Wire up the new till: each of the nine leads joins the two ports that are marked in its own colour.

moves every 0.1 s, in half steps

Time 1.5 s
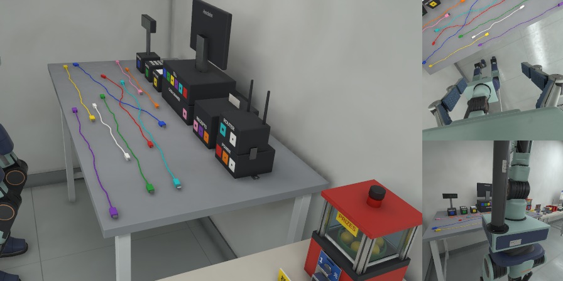C527 R368544607499600501525501403138e288502626

R500500500500500500460
R511514506501504498460
R528534517501512496460
R545554529500520494460
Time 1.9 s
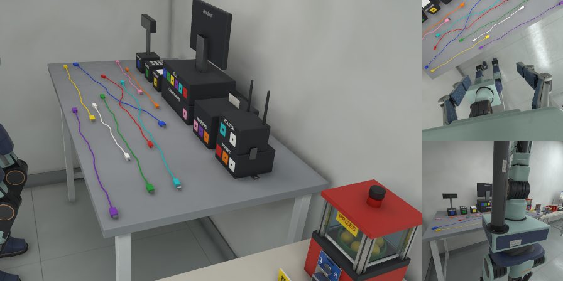C527 R372549609501600501518501402114e288502626

R558568538501524492460
R565578543502528490460
R568580542502528490460
R566578541500528489460
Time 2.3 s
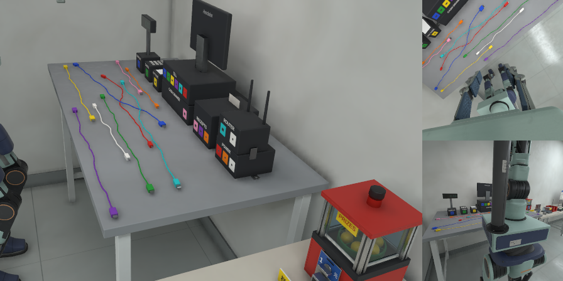C527 R386566618507600500498500400056e293502627

R566578541500528487460
R566580541500528487500
R568580542500530489500
R568578542498530489500
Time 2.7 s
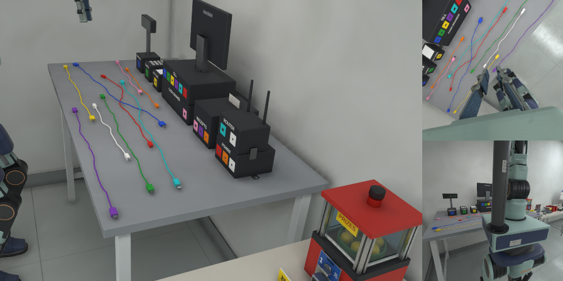C527 R401584627514599497475500403023e302502630

R568580542498528489500
R567580544498528489500
R566578541498528489500
R566580541495528490500
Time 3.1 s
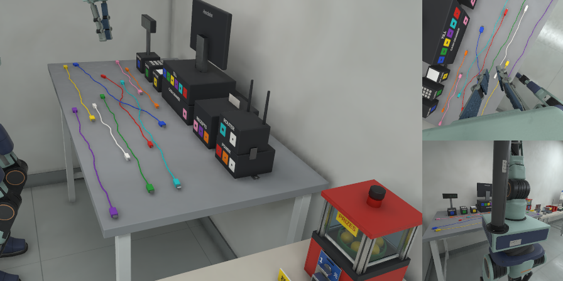C527 R415602636520598490455500411023e316506635

R568578542495528490500
R567578544495528490500
R566578541495528490500
R566580541495530490500
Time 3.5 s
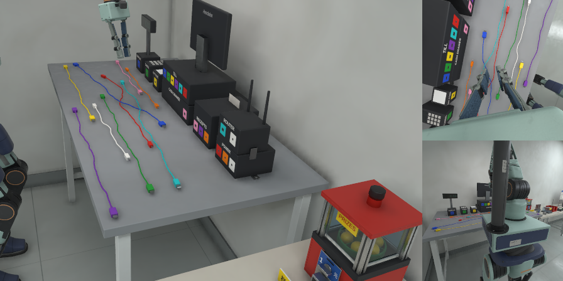C527 R429619645522596481437500423023e333514646

R566580541495528492500
R566578541493528491500
R566580541493528491500
R566578541493528491500
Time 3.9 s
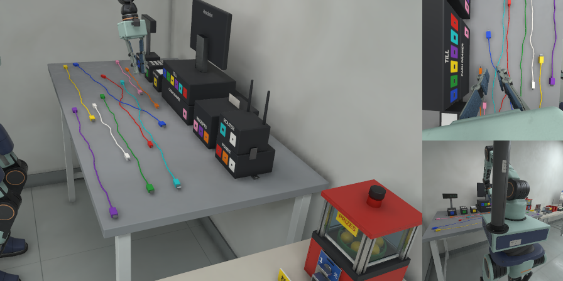C527 R444637653522593471421499439023e349530659

R564578540492528493500
R564580540494526493500
R561580537494526493500
R545572527494520493500
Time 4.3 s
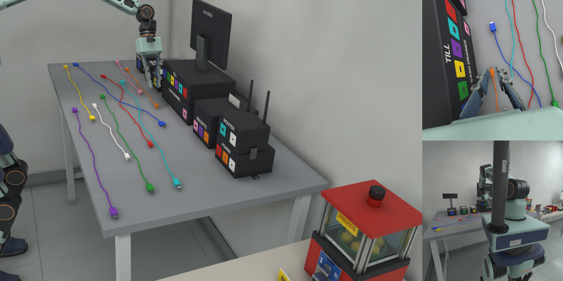C527 R457654662518591462410499456023e363556669

R524560515497510497500
R509536505
R504522501501500498500
R501510503
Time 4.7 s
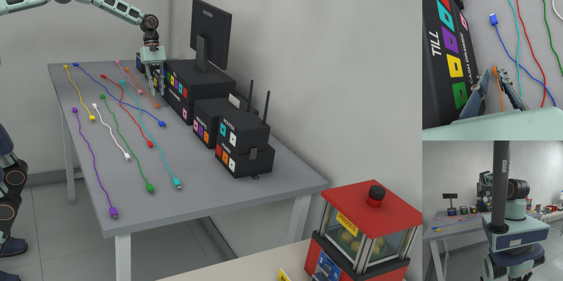C527 R459662663518590460409500459023e367568671

hold
hold
hold
R500504500
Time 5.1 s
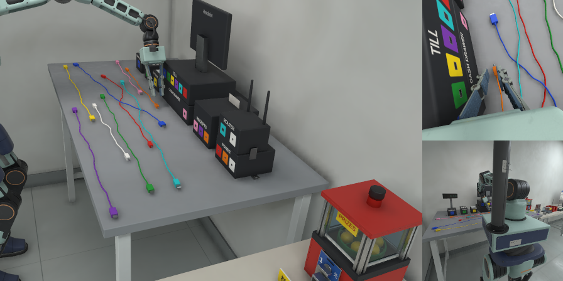C527 R459662663518590460409500459023e367568671

R498518499
R496534499500502500500
R494540500
R496536501
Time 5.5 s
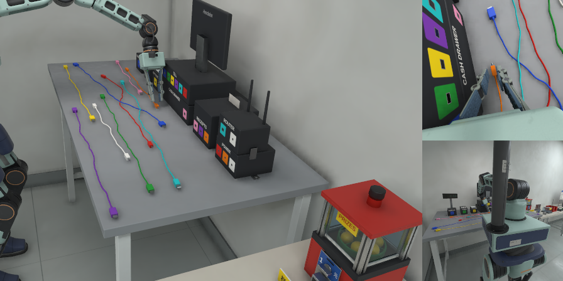C527 R458669663518590460409500459023e367571671

R496526499
R500516500
R500508500
hold
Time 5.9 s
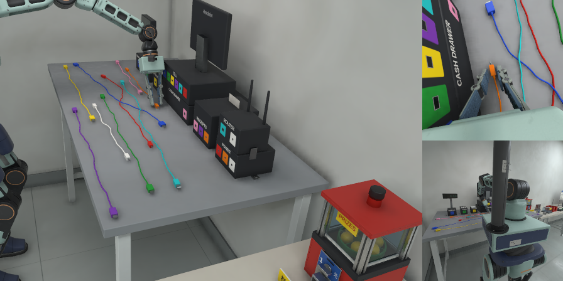C527 R458672663518590460409500459023e368573672

hold
hold
R500500500500500500477
hold
hold
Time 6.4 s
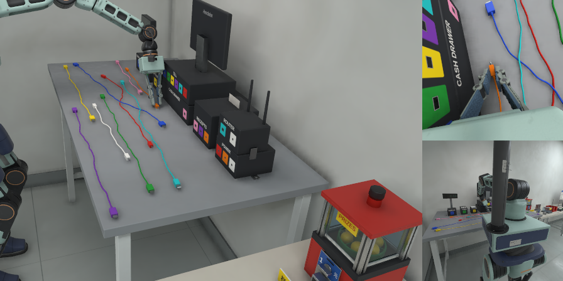C527 R458672663518590460409500459013e368573672

hold
hold
hold
R501486498
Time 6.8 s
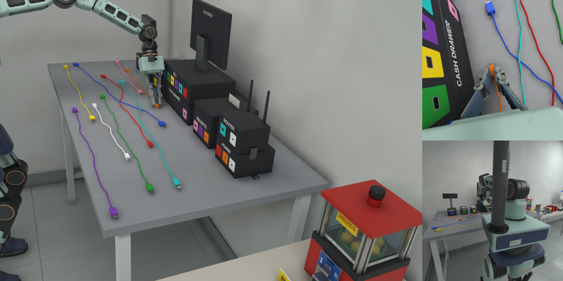C527 R458672663518590460409500459012e368573672

R501458498
R503446491500490500500
R504458476500476500500
R506476466500468500500
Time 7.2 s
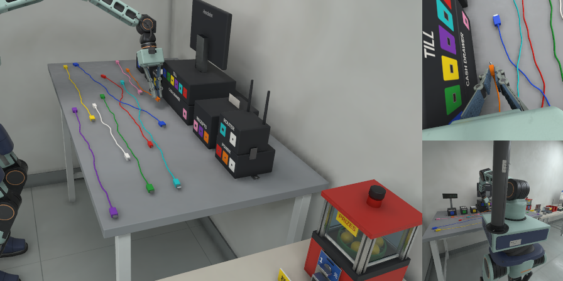C527 R459663659523590463414500448012e365563671

R506490466499466502500
R506496466499464502500
R507498464498464499500
R507498464500464500500
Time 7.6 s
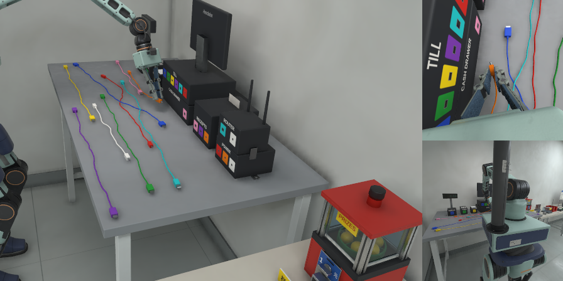C527 R460662651532590470432500427012e364553665

R507500464500464500500
R507500464500464500500
R507498464500462500500
R506498466500464500500
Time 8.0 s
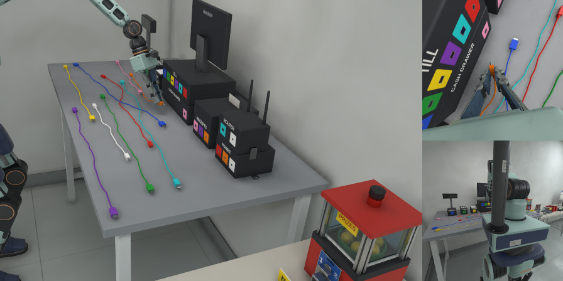C527 R461661644539590480455500411012e364546655

R507500464500464500500
R507498464500464500500
R507498464500464500500
R507498464500464500500
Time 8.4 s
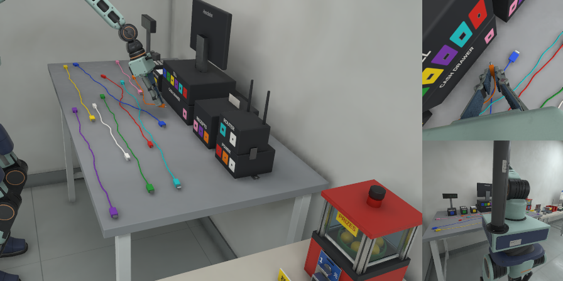C527 R463661636543590491481500402012e365542640

R505502463499464502500
R505500463499464502500
R505500463500464500500
R505500463502464501500
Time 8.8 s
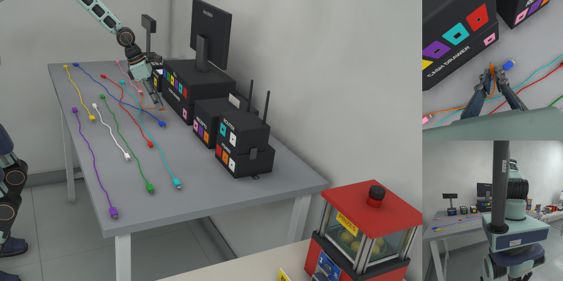C527 R464661629543590503509499400012e366543621

R507500464502462501500
R507498464500464500500
R504500465500468500500
R503500474500472500500
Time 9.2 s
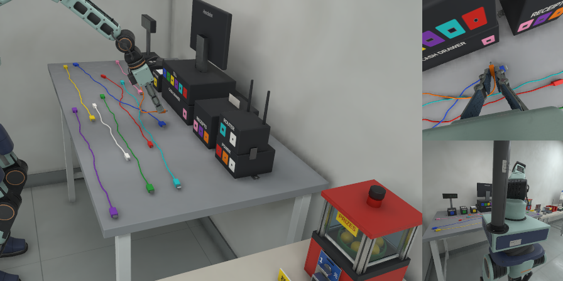C527 R465661621541590515534500406012e364548602

R502500482500480500500
R502500490500490500500
hold
hold
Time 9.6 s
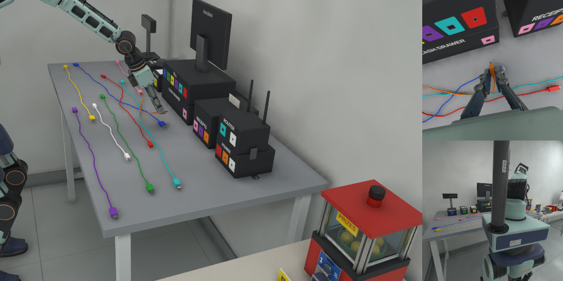C527 R466661619540590518541500409012e364552596

hold
hold
R500500500500498500500 B500498500
B501495501
B502492503
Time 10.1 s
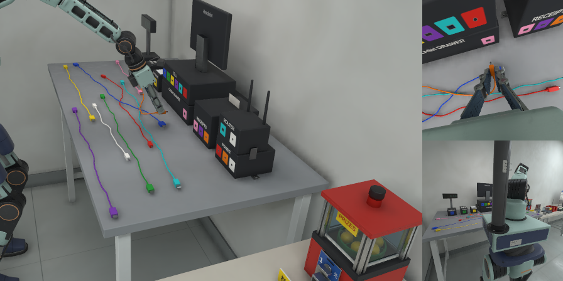C527 R466661619540590518541500409012e364552595

B502488503
B503484504
B503482505
B504479506
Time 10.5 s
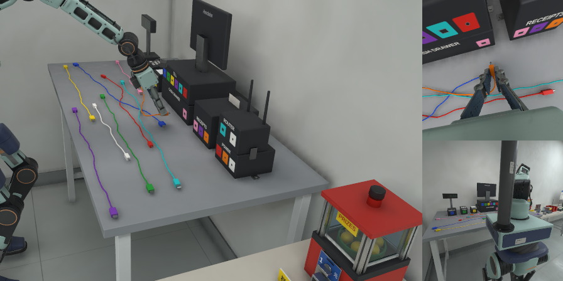C527 R469661615539590519543500410012e367552590

B504476506
B505473507
B505471508
B506469508
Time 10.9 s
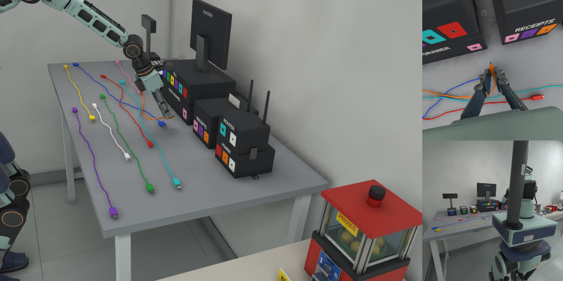C527 R474661609539590519544500410012e373552581

B506466509
B507465509
B507464509
B507463510
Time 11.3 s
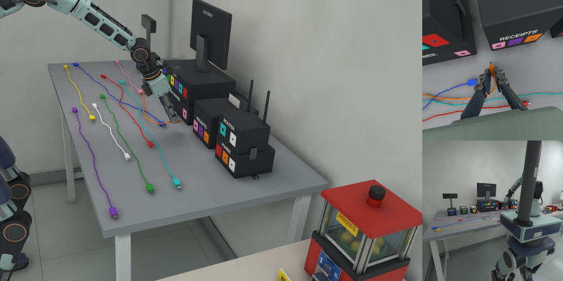C527 R481661600538590520547500412012e381552570

B507463510
B507461510
B507461510
B507463510
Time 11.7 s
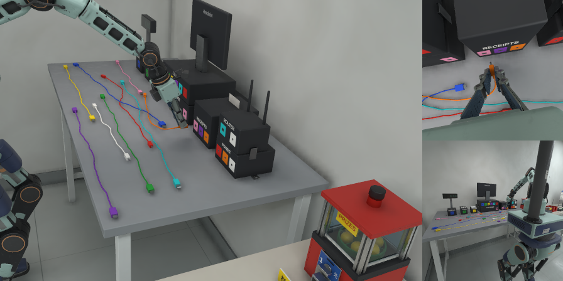C527 R489661590538590522550500413012e390552557

B507463510
B507463510
B506465509
B506466509
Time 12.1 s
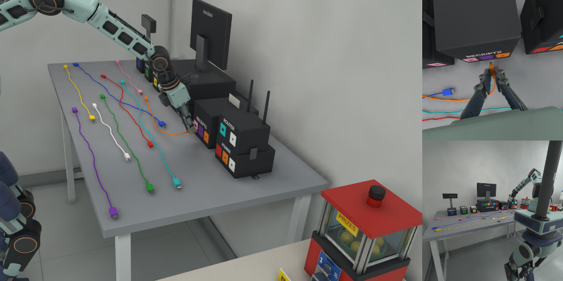C527 R497661582537590523552500415012e399552546

B506468509
B506470508
B505472507
B505474506
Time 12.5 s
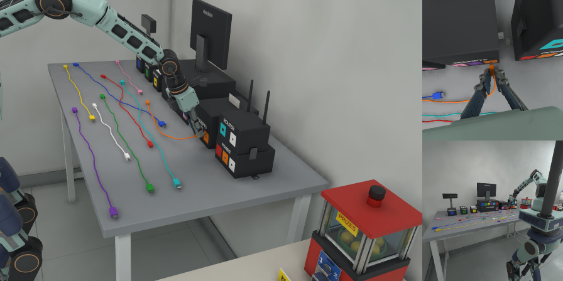C527 R504661575536590524554500416012e407552536

B504477506
B504480505
R508498501 B503484505
B502487504
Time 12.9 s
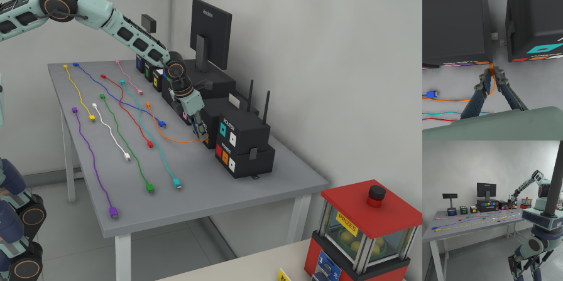C527 R507661570534591524557501418012e412552530

B502490503
B502493501
hold
hold
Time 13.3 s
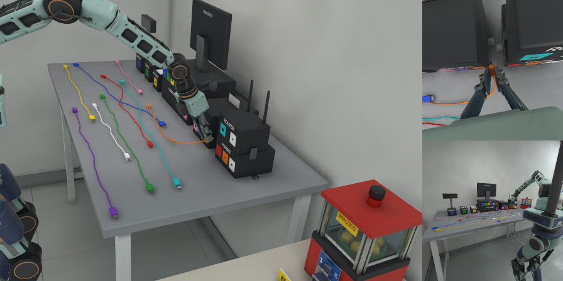C527 R511661568536590524556500417012e414552528

hold
hold
R496498475500504500500
R491494448500508500500
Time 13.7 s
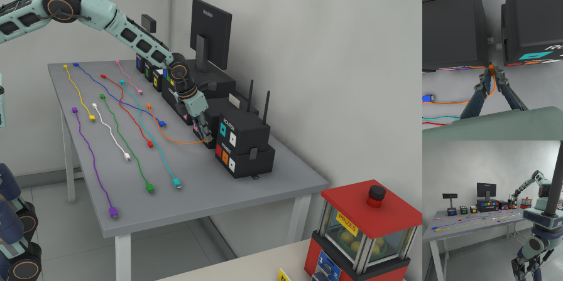C527 R510661567536590524555500417012e414551527

R488490421500510500500
R486488405500514500500
R485488401500514500500
R487492406500514500500
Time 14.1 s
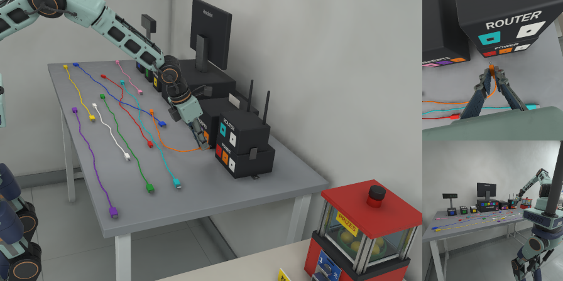C527 R507658547539590520547500412012e408547518

R503512429499512502500
R518530457499508502500
R525532490
R526520505
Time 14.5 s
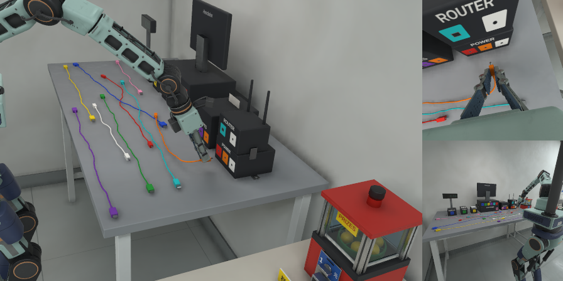C527 R510663537539590518541501409012e409552514

R520508509
R513502505
hold
R501500503501500498500
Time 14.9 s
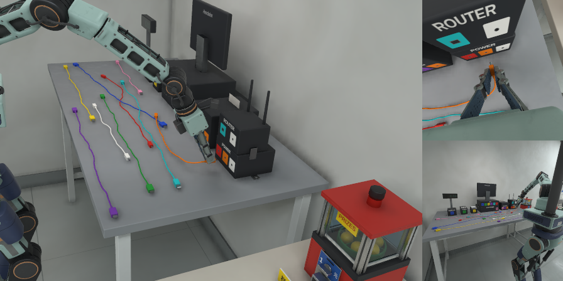C527 R513664538539590518541500409012e411554516

R501500503
hold
hold
hold
R509500510500502500500
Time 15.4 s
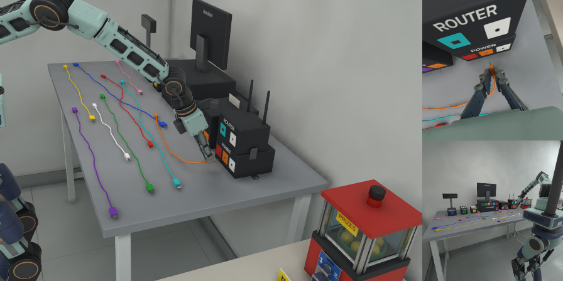C527 R513664538540590518541500409012e411554516

R518502520502502501500
R523502519
R523500513
R518500509
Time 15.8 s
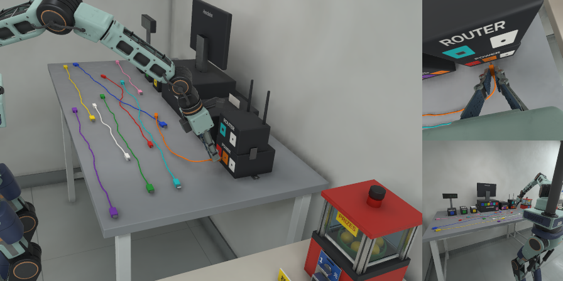C527 R518664542540590518541501409012e414557519

R517500506
R517498506
R514498507501500498500
R514500507
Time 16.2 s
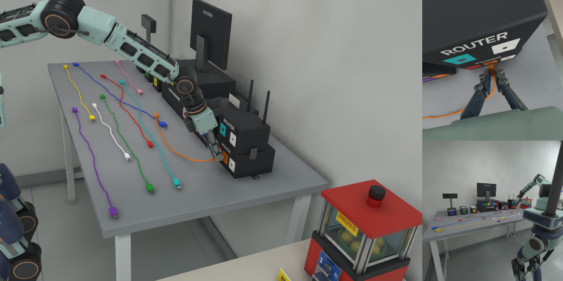C527 R520664543539590518541501409012e416560521

hold
hold
R518500509502502494500
R526500511
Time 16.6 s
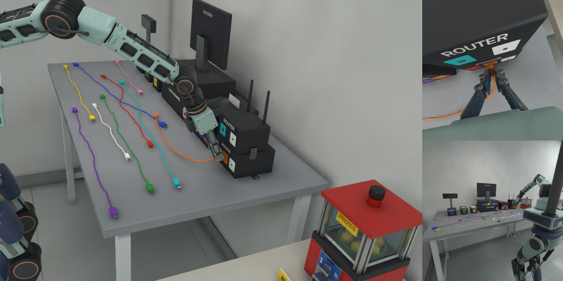C527 R520664543540590518540501408012e416560521

R526500511503500492500
R522500510
R508500503501500496500
R500500500498502499500
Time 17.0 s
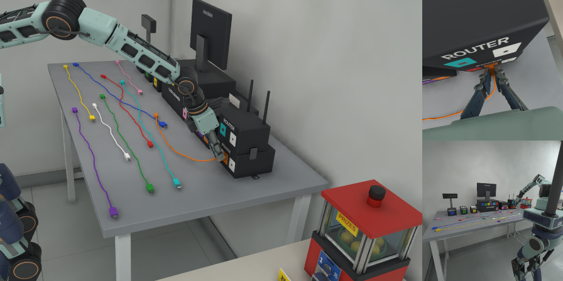C527 R521664543540590519540501409012e416561521

R498498499
R498500499500500500500
hold
hold
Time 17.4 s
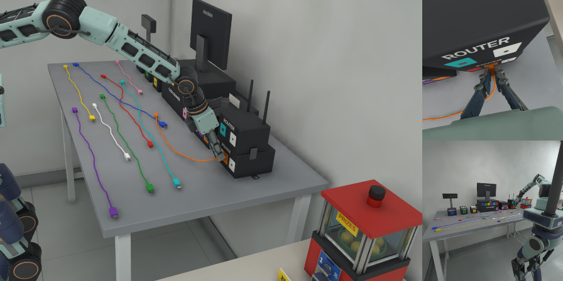C527 R521664543540590518540501408012e416560521

hold
R498500499499500502511
hold
hold
R500498500
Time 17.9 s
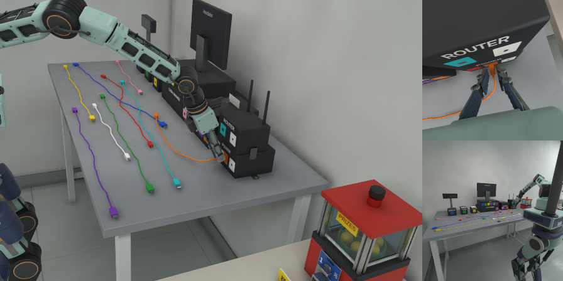C527 R521664543539590518540501408023e416560521

R498496499
R488476498
R477458500500496500500
R462460529500484500500
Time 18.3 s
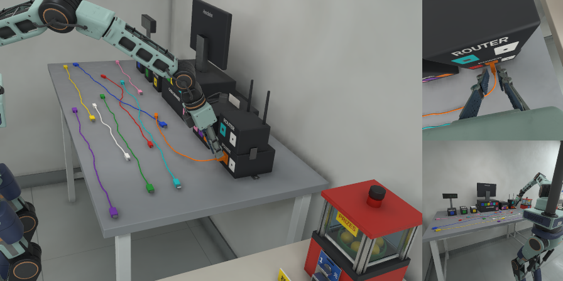C527 R518659543539590518541500409023e414555520

R450476562500474500500
R447492581500468500500
R444498588500464500500e490488492
R445500593499462502500e496496494
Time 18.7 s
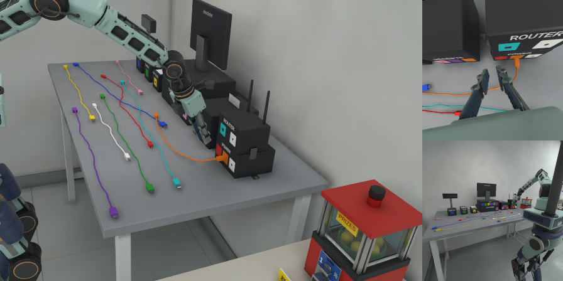C527 R506656560535590527561500421023e410548519

R446502589501462503500e499496504
R446502591502462501500e502496507
R444502595500462500500e503500510
R445500593500462500500e506502513
